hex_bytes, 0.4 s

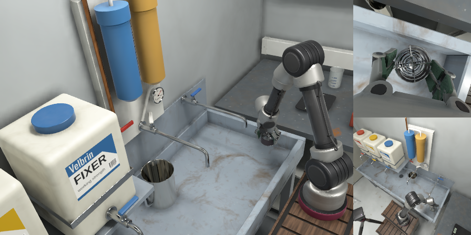R 360 1107 1323, 18 95 26, 80 2 -60, 80. Camera 1975, -6 58 81, 100 10 0

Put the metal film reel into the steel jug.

87895736B8227FD9295F1
